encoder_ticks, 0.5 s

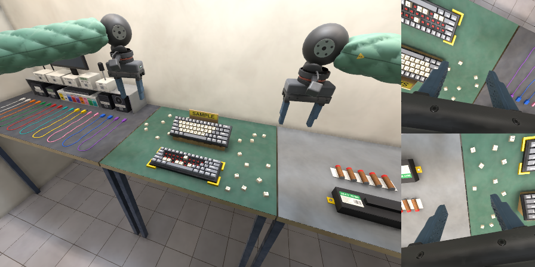R joints 102 52 -87 121 -77 97 -109, 636 -196 279, 0 0 -100, 3 100 0, 70. L joints 110 63 -97 110 102 -97 47, 705 365 290, 0 0 -100, 1 100 0, 62. Torso joints 592. Camera 146 15 566, 79 13 -60, 16 -99 0
3213,2642,1060,3423,1172,3153,811,70,3305,2760,939,3300,3213,949,2585,62,592

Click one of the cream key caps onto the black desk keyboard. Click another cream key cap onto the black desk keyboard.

3161,2593,1012,3299,1093,3100,798,28,3238,2728,913,3193,3157,1012,2486,28,590
